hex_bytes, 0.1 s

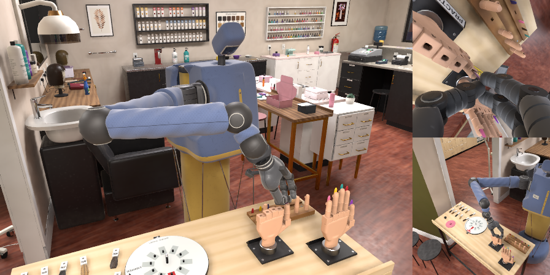R 261 559 874, 50 82 26, 34 -47 82, 0, tips 0 -6 176, 15 7 177, -15 6 177. Base. Camera 767, -1 36 93, 100 2 0

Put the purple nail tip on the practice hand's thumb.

8007F4808800800800FFF800800800800800800800800800800800800
